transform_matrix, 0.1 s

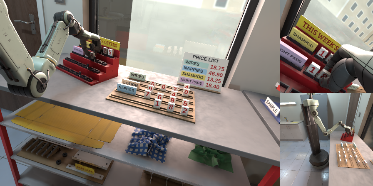R 531 421 974, 25 11 -96, 91 32 28, 10, tips 19 34 149, 21 77 151, 8 51 83, -13 49 76. Base. Camera 173 -541 1269, 55 70 -46, 82 -56 14
matrix: -0.341 0.905 0.253 0.531 0.940 0.323 0.109 0.421 0.017 0.275 -0.961 0.974; gripper: 0.010; thumb: 0.019 0.034 0.149; index: 0.021 0.077 0.151; middle: 0.008 0.051 0.083; ring: -0.013 0.049 0.076
base: 0.000 0.000 0.000

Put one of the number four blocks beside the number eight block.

thumb: 0.019 0.035 0.149; index: 0.021 0.077 0.150; middle: 0.008 0.051 0.086; ring: -0.013 0.048 0.079
